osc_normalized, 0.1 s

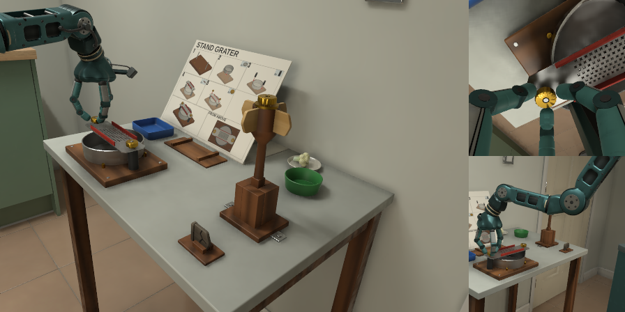R 408 318 95, -6 -8 -99, -55 -83 10, 29, tips 0 -23 152, 19 11 152, -20 11 152. Base. Camera 458 -630 411, 31 85 -42, 95 -32 7

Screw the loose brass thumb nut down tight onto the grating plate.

[0.000, 0.000, 0.000, 0.000, 0.000, 0.027, 0.55, 0.000, 0.000, 0.000, 0.009, 0.005, -0.003, 0.000, 0.000, 0.000, 0.000, 0.000, 0.000]
